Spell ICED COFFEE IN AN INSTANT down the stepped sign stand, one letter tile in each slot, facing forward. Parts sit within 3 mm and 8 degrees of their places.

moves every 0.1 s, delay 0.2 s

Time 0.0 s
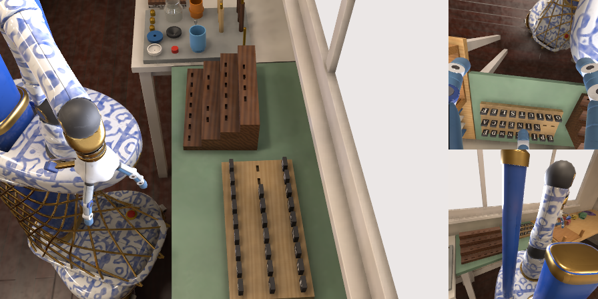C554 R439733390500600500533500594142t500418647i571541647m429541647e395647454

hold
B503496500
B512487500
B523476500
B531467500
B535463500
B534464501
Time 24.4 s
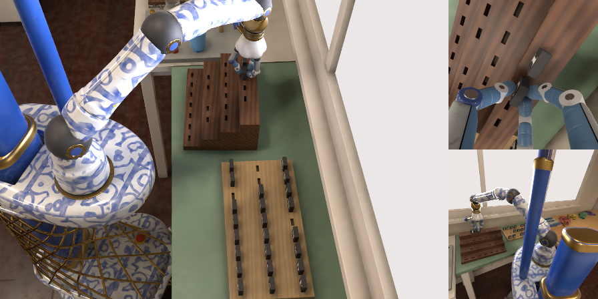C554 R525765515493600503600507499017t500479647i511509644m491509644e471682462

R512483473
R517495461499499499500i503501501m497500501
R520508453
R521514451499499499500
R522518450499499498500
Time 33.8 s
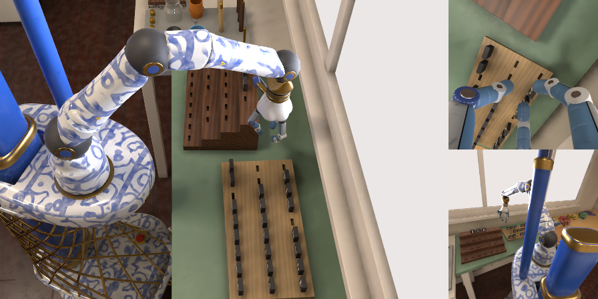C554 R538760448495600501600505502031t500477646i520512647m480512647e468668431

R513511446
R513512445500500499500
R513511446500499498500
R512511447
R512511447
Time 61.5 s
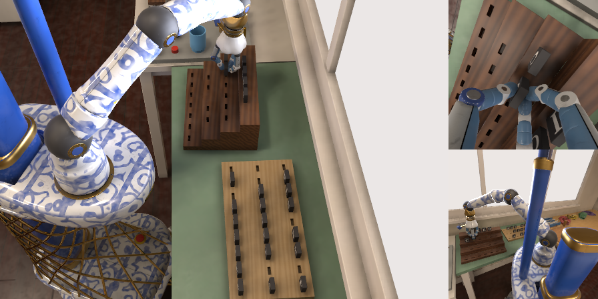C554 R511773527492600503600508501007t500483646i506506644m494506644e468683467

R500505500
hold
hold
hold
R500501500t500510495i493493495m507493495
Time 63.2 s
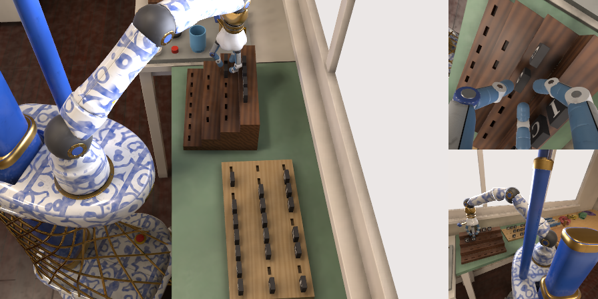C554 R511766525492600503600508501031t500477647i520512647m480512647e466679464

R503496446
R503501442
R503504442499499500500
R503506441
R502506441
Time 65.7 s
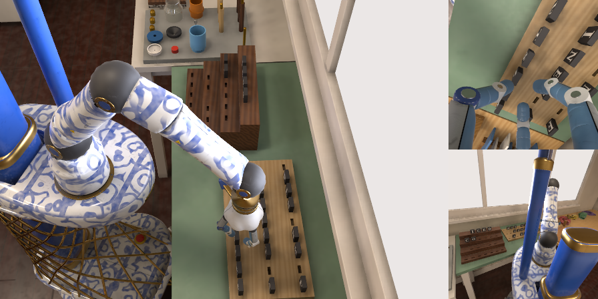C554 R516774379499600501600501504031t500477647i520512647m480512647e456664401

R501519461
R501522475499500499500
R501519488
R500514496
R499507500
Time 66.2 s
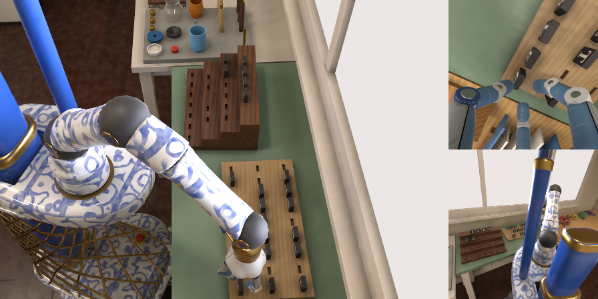C554 R517782356499600501600501505031t500477647i520512647m480512647e460673388

R500502500
hold
hold
R500505501
R499510502
R499515501
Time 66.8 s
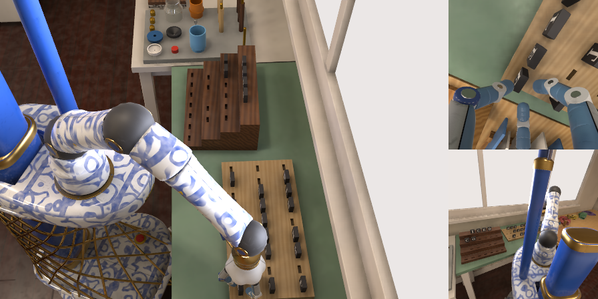C554 R517786355500600500600500505031t500477647i520512647m480512647e462675387

R500516500t500503500i497498500m502499500
R500513500t500505500i495497500m504498500
R500509500t500505500
Rt500505500i495497500m504497500
R500501500t500505500i495497500m504497500
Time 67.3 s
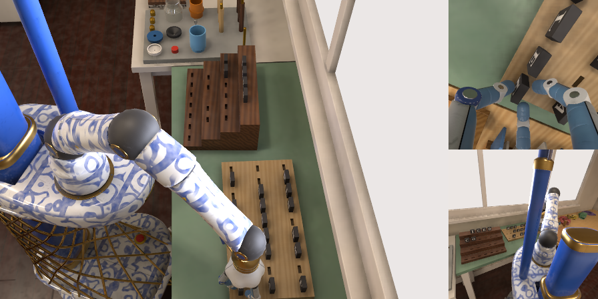C554 R517793355500600500600500505027t500479647i518510647m481511647e464678386

Rt500505500i495497500m504497500
Rt500502499i498499499m501499499
Rt500506497i494495496m506496497
Rt500511494i489492492m511493493
R500499500t500513493i487490491m513491492
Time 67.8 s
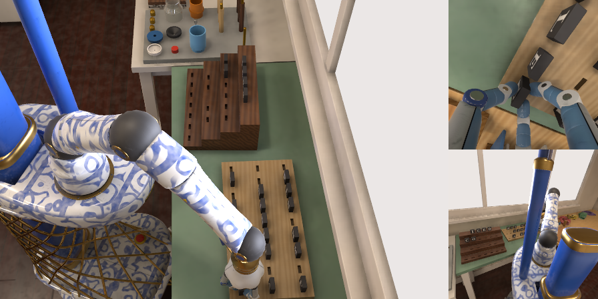C554 R517794355500600500600500505017t500484648i513508648m485509647e464678386

R500493500t500513493i490491493m509492494
R500484500t500514494i494491496m505492497
R500473503t500513494i496491497m503492498
R500464507i496490497
R500462514
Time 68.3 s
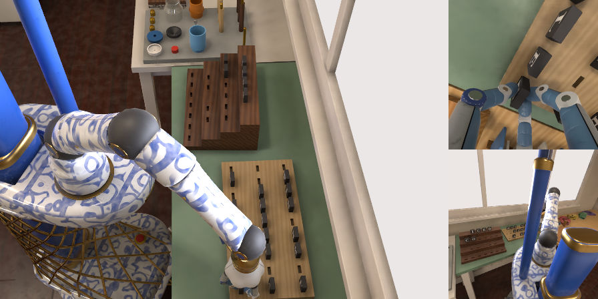C554 R517791355500600500600500505008t500484646i506507644m492507643e463677386

R499464522t500514493i497489496m503491497
R499469532
R499473541
R498479549i498489496m501492497
R497483554501501501500t500514493i491493493m508494494
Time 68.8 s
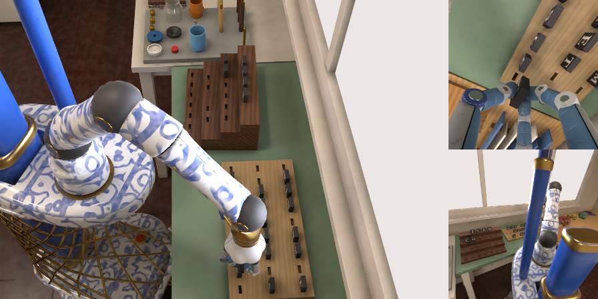C554 R517773364500600499600500505008t500484647i506506644m492506644e456666395

R497487557501501502500
R498491558
R498494558i493492494m506493495
R498496558501501501500
R498497558501501502500
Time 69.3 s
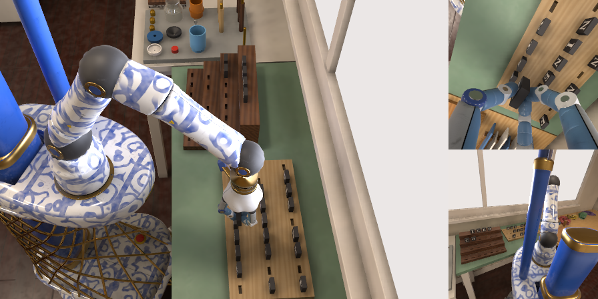C554 R516765392499600499600501504007t500484647i505507644m493507643e451658409

R497497559
R497496558
R497496559500501501500
R497497558
R497497558501501502500i494491495
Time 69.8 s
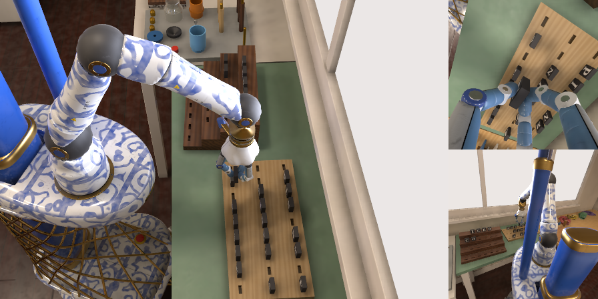C554 R514763422498600500600502503007t500484647i505507643m493507643e449656419

R497496558
R497496559
R497497559500500501500
R497497558
R498497558501501501500
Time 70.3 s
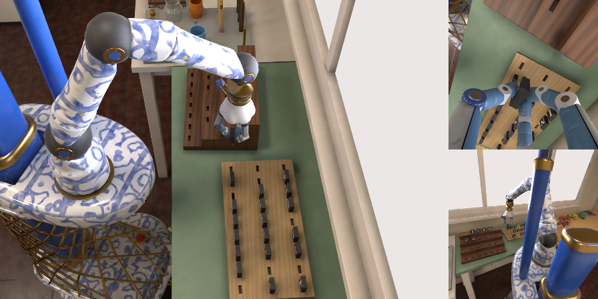C554 R513761453495600500600505501007t500484647i506507643m493507643e451657429

R497497558501501501500
R497497559
R497497558
R496497558
R497498557501501501500
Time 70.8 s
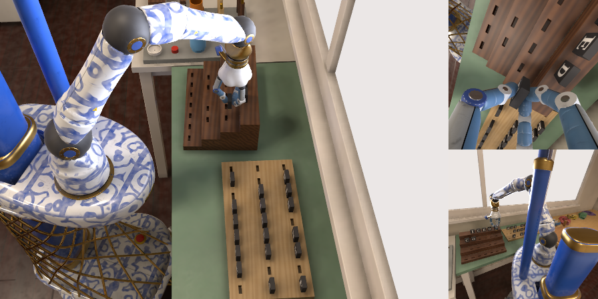C554 R512759483493600499600507500007t500484647i506507643m493507643e457662441

R497504553
R498511546
R498519531e511519518
R499525515i495490495m505492495e510514510
R500522504e507508504
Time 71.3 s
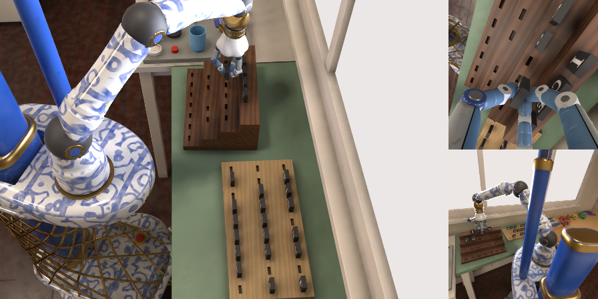C554 R511760512492600500600508499007t500484647i506507643m493507643e464672456

R500514501
R500507500
hold
R500500499
hold
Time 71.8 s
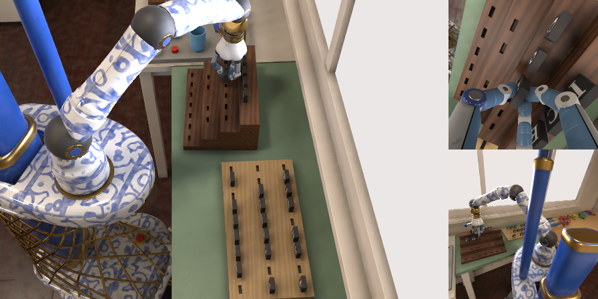C554 R511769516492600500600508500007t500484647i506507643m493507643e467676459

hold
R500502500499499501500
R499504500499499502500
R499506500
R499506499
R500506499
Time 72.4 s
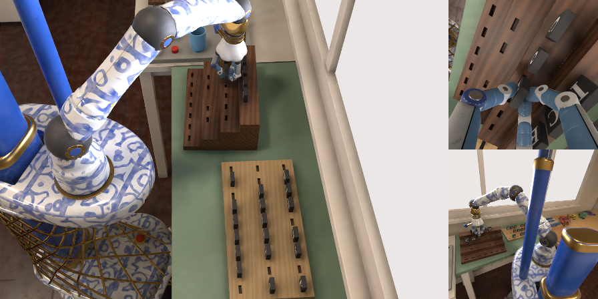C554 R510770516491600500600509500007t500484647i506507643m493507643e467677459

R500505500
R500505500
R500506500i495489495m504492496
R500506500
R500504500
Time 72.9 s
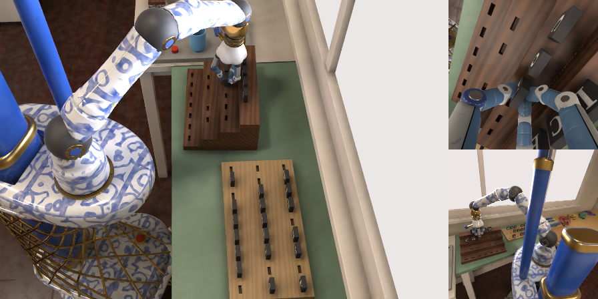C554 R510773516491600500600509500007t500484647i506507643m493507643e468678460

hold
hold
R499500500t500512494i496491496m504494497
R499501500t500505498i498496499m502497499
Rt500499500i501500500m499500500
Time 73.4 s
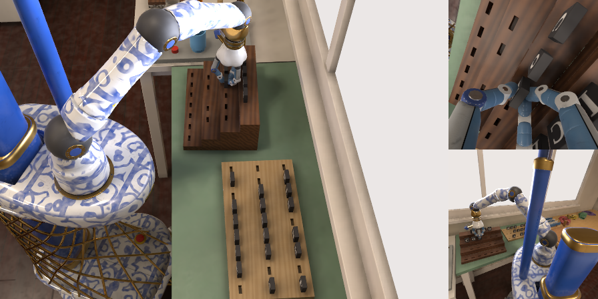C554 R510775516491600500600509500007t500484647i506507643m493507643e469679460

Rt500499500i501501500
Rt500498500i502501500m498501500
R500499500t500498500i502501500m498501500
R500492500t500496499i505502500m495502500
R501484499t500495500i509503502m491504502
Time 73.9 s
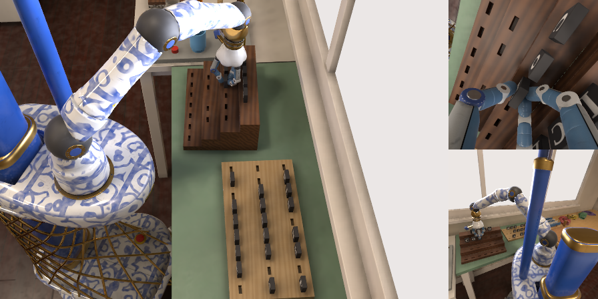C554 R510775516491600500600509500011t500481647i507508644m492507643e469679460

R501473496500499500500t500497499i510503502
R503466491t500499500i508502502m493502503
R505467482
R509473472i503501501
R512481461500500500500
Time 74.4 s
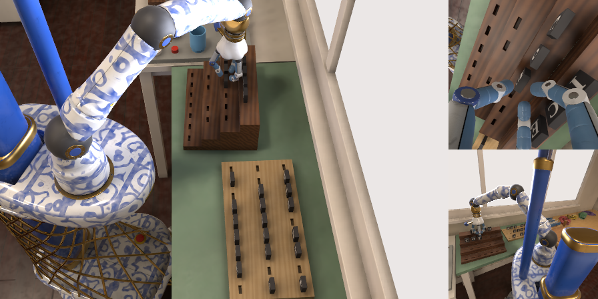C554 R511766514491600500600509501027t500477647i517511645m483511645e466675458

R515488452m499500500
R516496446
R517501445499500499500
R517504444
R516505445500499499500
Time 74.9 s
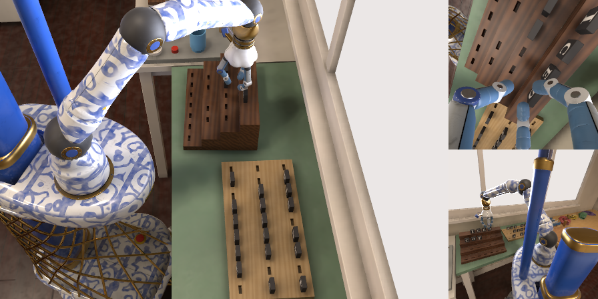C554 R517757493492600500600508501030t500477647i519512646m480511646e463667445

R517507444
R517507444500500499500
R517506444499500499500
R516506444499499499500
R516506445500499499500
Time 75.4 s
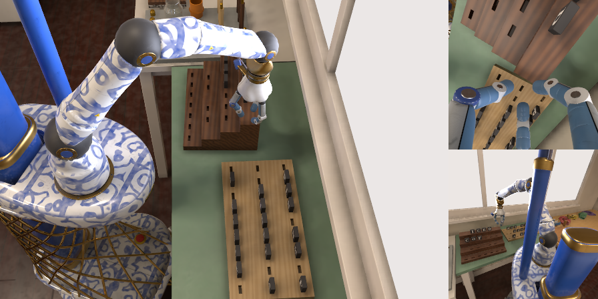C554 R526760464493600500600507502030t500477647i519512646m480511646e463664433

R517507444500500498500
R517506444
R517506444
R516507444499499499500
R516507444499499498500
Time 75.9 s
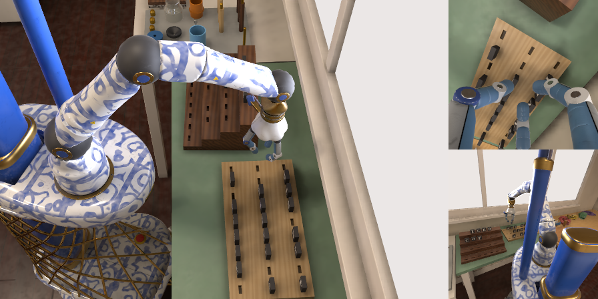C554 R534763435495600500600505503030t500477647i519512646m480511646e465666422

R516507445
R517506444500500498500
R517507444
R516506444500499498500
R516507445
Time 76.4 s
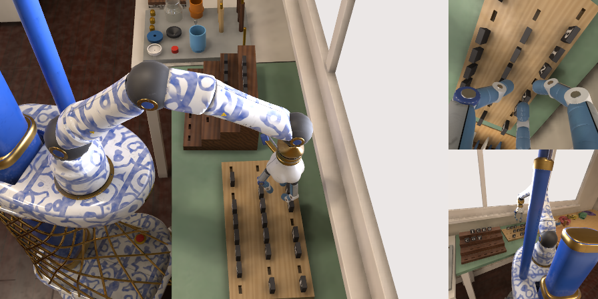C554 R543767406497600500600503504030t500477647i519512646m480511646e471672410

R516507445
R517509445499500498500
R516511446
R515516450
R513522456
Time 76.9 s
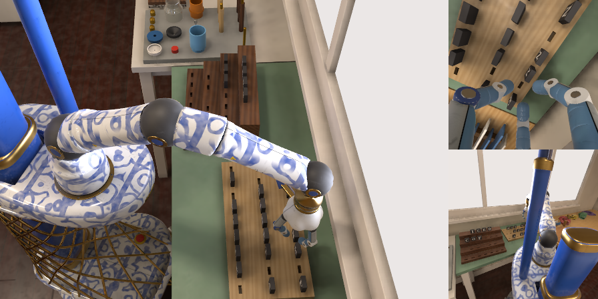C554 R551770377499600500600501505030t500477647i519512646m480511646e477686397

R510527469
R506528481
R503523492
R501515498
R500507500
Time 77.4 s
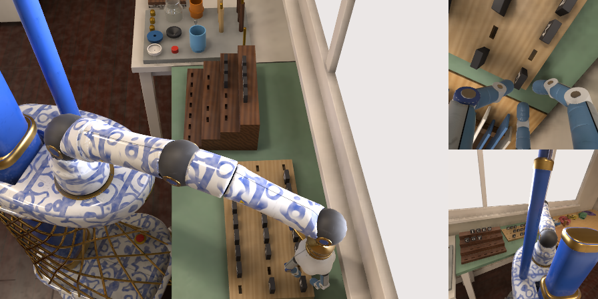C554 R557782357499600500600501504030t500477647i519512646m480511646e484707388

hold
hold
hold
hold
R501505500
R501510500
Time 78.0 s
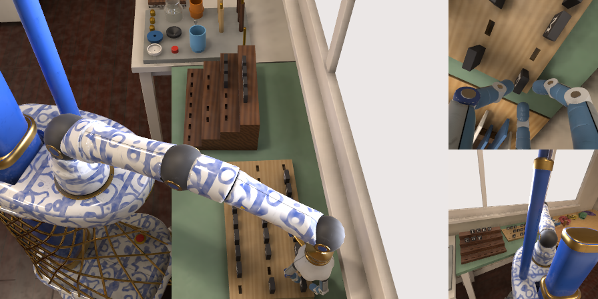C554 R557786356500600500600500504030t500477647i519512646m480511646e484708388

R501514500
R500515500t500503500i498499500m502499500
R500513500t500505500i496497500m504498500
R500508500t500505500
R500504500t500505500i496497500m504498500
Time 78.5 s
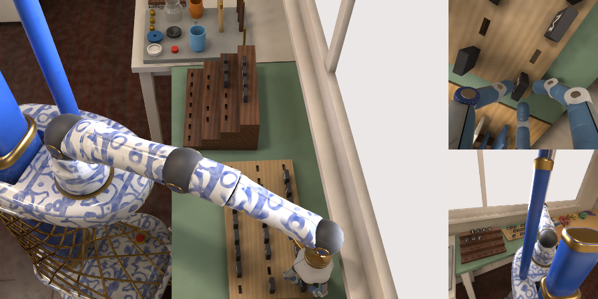C554 R557791356500600500600500504029t500477647i519512646m480511646e485711388

Rt500505500i496498500m504498500
Rt500501500i496498500m504498500
Ri501500500m504497500
Ri501500500m504497500
Rm504497500
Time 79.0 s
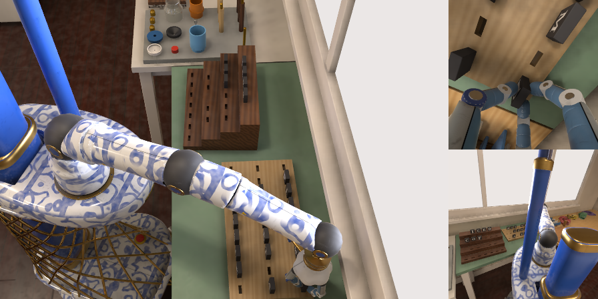C554 R557793356500600500600500504018t500483647i514509647m485509647e485712388

R499499500t500503499i498499499m501499499
R500493500t500508497i493495497m506496496
R500484501t500512495i487492494m511493493
R498473506t500514493i486491492m513491491
R495466514i490492494m510490493
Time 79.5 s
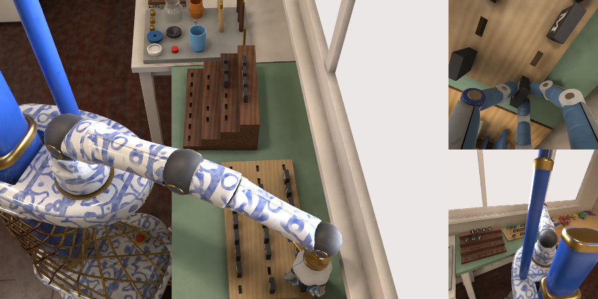C554 R557793356500600500600500504015t500483647i513508646m489508646e485712388

R491468528t500515493i494492496m506490495
R487473541t500513494i495492496
R484480550i495491496e484455518
R482486554501501501500m505489495
R482489554501501502500
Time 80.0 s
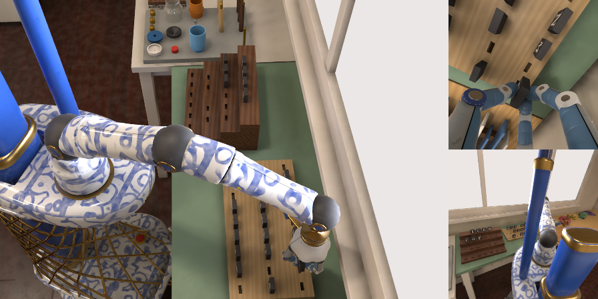C554 R554778367500600499600500504007t500484647i507507644m494507644e480694393

R482489555t500514493i496491496m504489496
R483490555
R482490556501501502500i491493494m509492494
R482490556
R482490556500501502500
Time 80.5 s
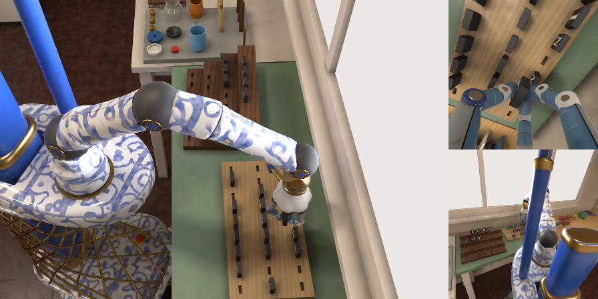C554 R545772396499600500600501504007t500484647i507506644m494506644e472676405

R483490555500500502500
R483490555501500502500
R483490555501501502500
R482490555
R482490555
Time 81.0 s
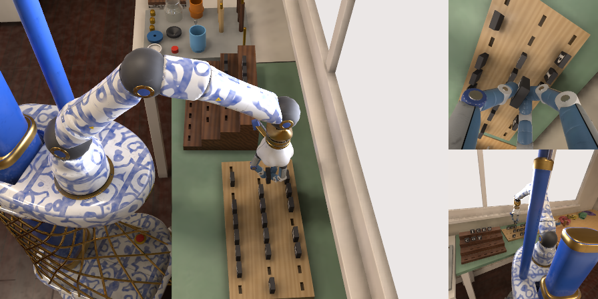C554 R536767424497600500600503503007t500484647i507507644m495507644e467667417

R482490555500500502500
R482490555
R482490556500501502500
R482490556
R482490555
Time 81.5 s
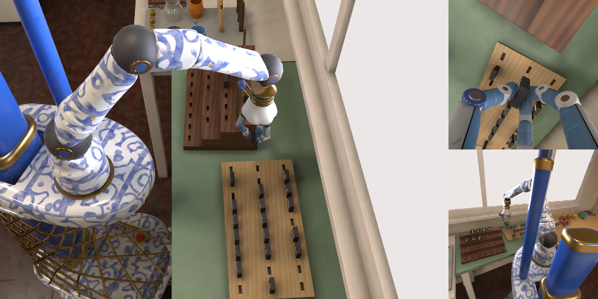C554 R527762453495600499600505502007t500484647i507507644m495507644e462663429

R482491555501500501500
R482492555
R482494555501501501500t500513494i492492494m508490493
R483498553500501501500
R485507545500500501500
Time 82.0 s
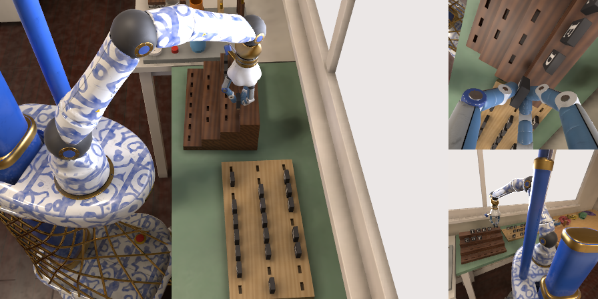C554 R517757482493600500600507501007t500484647i507507644m495507644e460664440

R488515536
R493523522
R496528510
R499524503
R500515500
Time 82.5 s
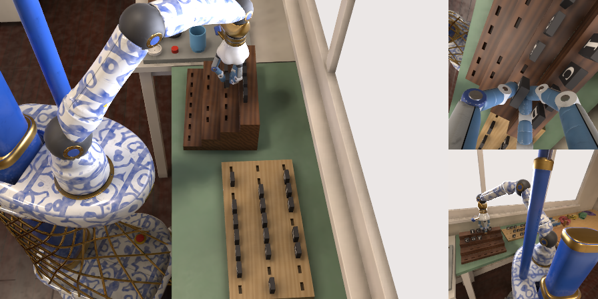C554 R511762503492600499600508500007t500484647i507506644m495506644e463669451

R500506500
R500502499
hold
hold
R500500500
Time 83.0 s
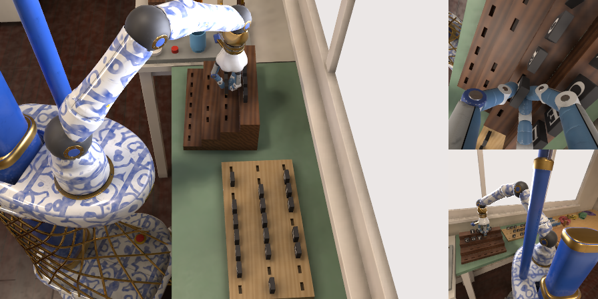C554 R510770504492600500600508500007t500484647i507506644m495506644e465671453

R500502499502501501500
R500504499503501501500
R500505499502501501500
R499506500
R499506500
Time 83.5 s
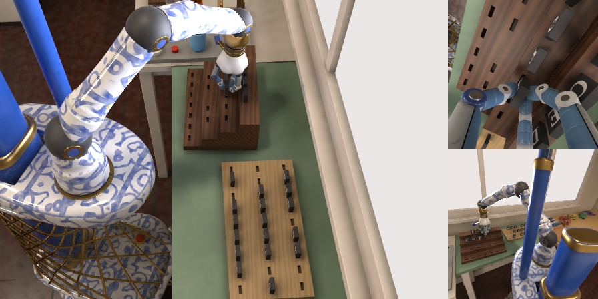C554 R511771504491600502600509500007t500484647i507506644m495506644e465671452

R500506500
R500505500
R500505500
R500505499
R500504499
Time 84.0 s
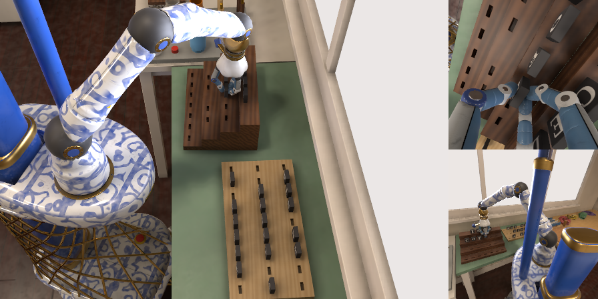C554 R510774504491600503600509499007t500484647i507506644m495506644e466672452

hold
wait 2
R500500500t500507497i496496497m504495497
Rt500500499i499500500m501500500
Rt500499500i501500500m499500500
Rt500499500i501501500m498501500
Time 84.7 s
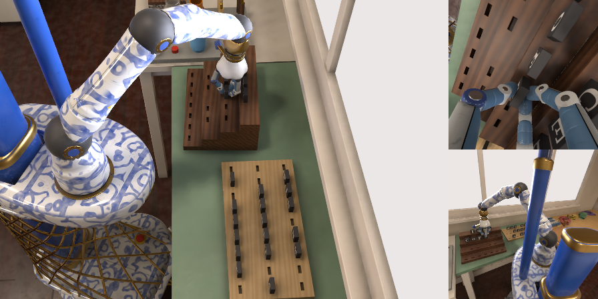C554 R510775504491600503600509499007t500483647i507506644m495507644e467673452

Rt500499500i502501500m498501500
Rt500498500i503501500m497501500
R500493500t500493499i509504501m489504501
R500485499t500494499i509503501
R500475496t500498500i508503502m491503502
R502470491t500501500m495501501
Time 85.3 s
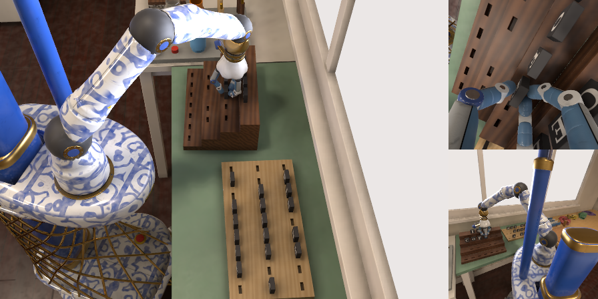C554 R510775504491600503600509499016t500479647i511509645m490509645e467673452

R505472478i503501501
R508479466500499500500m498500501
R511489455
R512497449500499499500e496491473
R512504446e498493474
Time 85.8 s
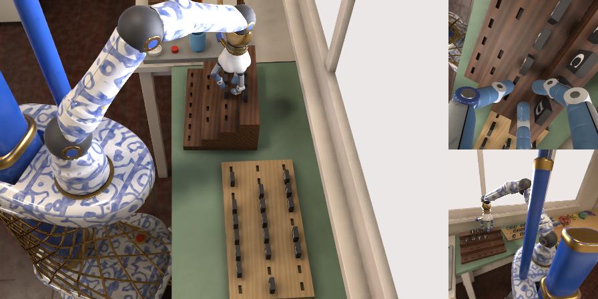C554 R512762495491600503600509500029t500477647i519512647m481511646e462666446

R512507445499500499500e499495477
R513509446499500499500
R513509446499499498500
R512509446499499498500
R512509445499499498500
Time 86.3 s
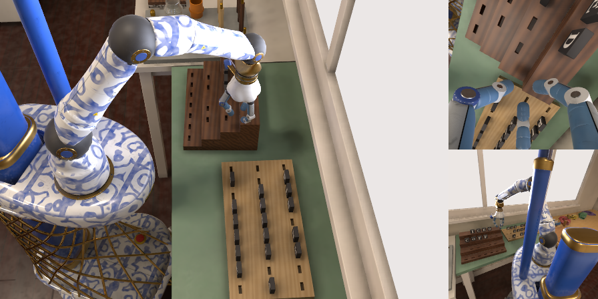C554 R518764468493600503600507501030t500477647i520512647m480511647e460662433

R512509446
R513509446499499498500
R513509446
R512509446499499498500
R512509445
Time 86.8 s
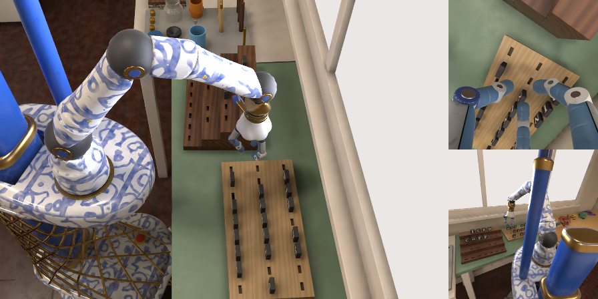C554 R525768440496600502600504502030t500477647i520512647m480511647e461663422

R512509446499499498500
R512509446
R512509447
R511512449499500499500
R510516454499499498500
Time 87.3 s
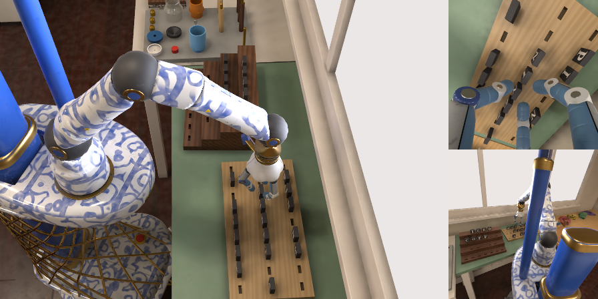C554 R531773412498600501600502504030t500477647i520512647m480511647e464667411

R507521465
R504523478
R502519490
R501513497
hold
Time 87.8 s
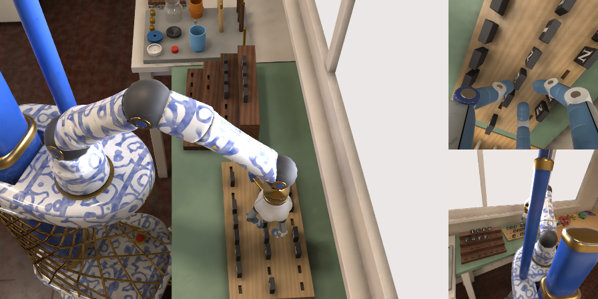C554 R535782391500600501600500505030t500477647i520512647m480511647e470675401

R500502501
hold
hold
R500504500
R500510500
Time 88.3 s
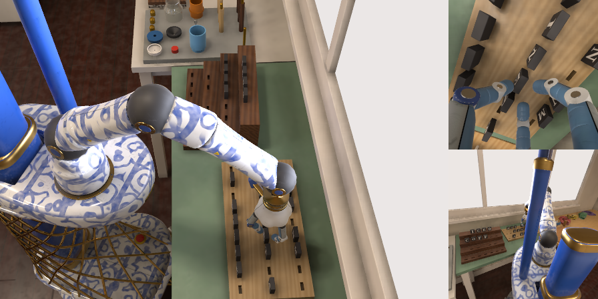C554 R536786390500600500600500505030t500477647i520512647m480511647e471676401

R500515500
R500516500t500503500i498498500m503498500
R499513500t500505500i496497500m505497500
R499509500t500505500
Rt500505500i495497500m505497500
